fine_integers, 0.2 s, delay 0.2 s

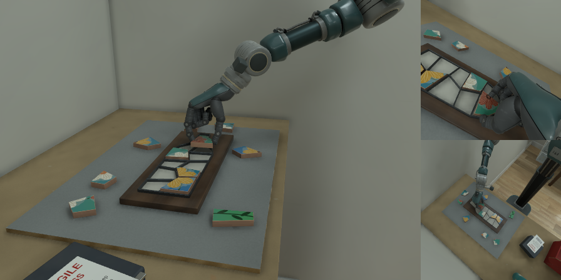R 498 -251 55, -1 25 -97, 100 9 1, 24, tips 15 19 124, 15 71 125, 6 45 63, -10 43 56, -22 42 51. Base. Camera 276 502 354, 24 -90 -36, -97 -26 0
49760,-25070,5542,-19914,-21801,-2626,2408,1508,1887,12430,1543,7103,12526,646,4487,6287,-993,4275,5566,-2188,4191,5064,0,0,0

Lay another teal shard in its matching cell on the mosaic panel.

49819,-25024,5385,-19910,-21803,-2480,908,1609,2518,12322,1581,6483,12420,646,4487,6387,-998,4333,5601,-2187,4191,5162,-20,0,3
